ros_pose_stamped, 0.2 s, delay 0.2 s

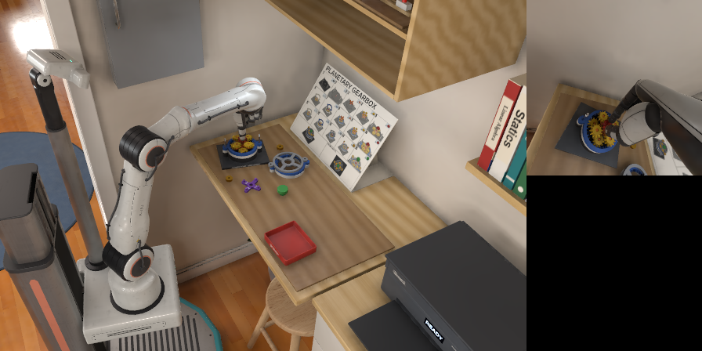R 494 441 112, 0 2 -100, 13 99 2, 0, tips 21 51 177, 23 78 178, 9 64 89, -15 61 80, -31 60 72. Base. Camera 215 -1037 1245, 18 73 -67, 97 -23 1
pose: {position: {x: 0.4939, y: 0.4410, z: 0.1116}, orientation: {x: 0.068, y: 0.998, z: 0.009, w: 0.000}}
gripper: {position: 0.0000}
thumb: {thumb_x: 0.0212, thumb_y: 0.0512, thumb_z: 0.1766}
index: {index_x: 0.0228, index_y: 0.0785, index_z: 0.1785}
middle: {middle_x: 0.0091, middle_y: 0.0645, middle_z: 0.0892}
ring: {ring_x: -0.0147, ring_y: 0.0607, ring_z: 0.0796}
little: {little_x: -0.0313, little_y: 0.0595, little_z: 0.0719}
base: {forward: 0.0000, left: 0.0000, turn_left: 0.000}

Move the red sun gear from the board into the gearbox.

pose: {position: {x: 0.4942, y: 0.4431, z: 0.1107}, orientation: {x: 0.052, y: 0.999, z: 0.009, w: -0.004}}
gripper: {position: 0.0005}
thumb: {thumb_x: 0.0215, thumb_y: 0.0587, thumb_z: 0.1743}
index: {index_x: 0.0242, index_y: 0.0721, index_z: 0.1762}
middle: {middle_x: 0.0091, middle_y: 0.0644, middle_z: 0.0889}
ring: {ring_x: -0.0150, ring_y: 0.0611, ring_z: 0.0793}
little: {little_x: -0.0306, little_y: 0.0595, little_z: 0.0717}
base: {forward: 0.0000, left: 0.0001, turn_left: 0.000}
